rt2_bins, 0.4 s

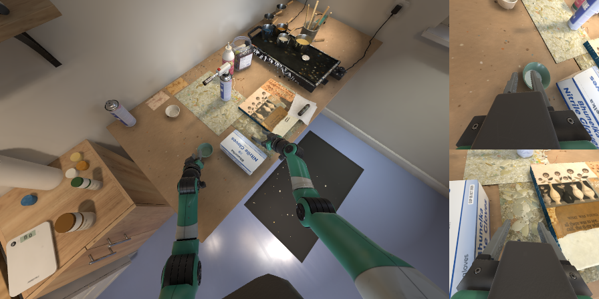R 504 -347 27, 75 7 -66, 10 -100 0, 60. L 534 -5 57, 69 -27 -68, -1 -93 36, 28. Base. Camera 251 -24 755, 33 -15 -93, -43 -91 0

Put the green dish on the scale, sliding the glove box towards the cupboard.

0 128 128 128 128 128 128 64 128 127 128 129 129 128 167 128 128 128
